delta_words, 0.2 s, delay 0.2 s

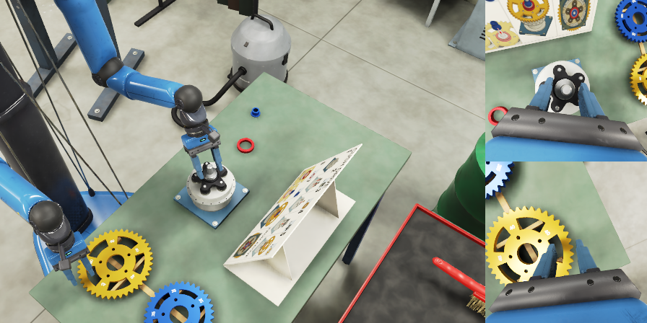R -417 1242 503, 19 94 -29, -82 0 -57, 38. L -80 1152 788, 23 87 -43, -88 0 -47, 50. Base. Camera 2179, 1 82 58, 100 -1 0

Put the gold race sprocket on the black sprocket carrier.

R right 0 L left 6 up 49 near 7 tipaway 1 cw 2 close 12 B500500500
